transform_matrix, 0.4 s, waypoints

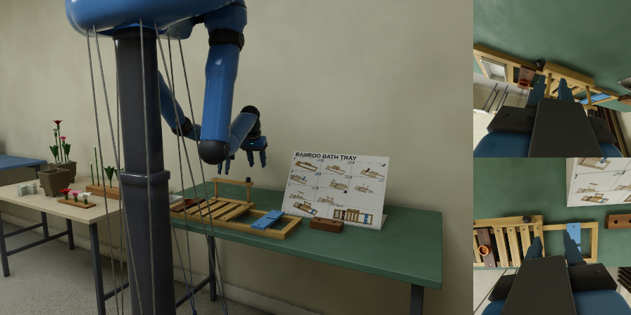R 346 -178 1044, 34 4 -94, 14 -99 0, 44. L 497 111 951, -43 -12 -89, 28 -96 0, 28. Base. Camera -854 -849 1306, 83 54 -17, 54 -84 -2
right matrix: 0.930 0.137 0.341 0.346 0.130 -0.991 0.045 -0.178 0.344 0.003 -0.939 1.044; gripper: 0.044
left matrix: 0.857 0.280 -0.433 0.497 0.251 -0.960 -0.124 0.111 -0.450 -0.003 -0.893 0.951; gripper: 0.028
base: 0.000 0.000 0.000

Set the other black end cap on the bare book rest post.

right matrix: 0.930 0.137 0.342 0.346 0.130 -0.991 0.044 -0.179 0.344 0.003 -0.939 1.044
left matrix: 0.613 0.603 -0.511 0.399 0.463 -0.798 -0.387 0.137 -0.641 0.000 -0.768 0.867
base: 0.000 0.000 -0.001
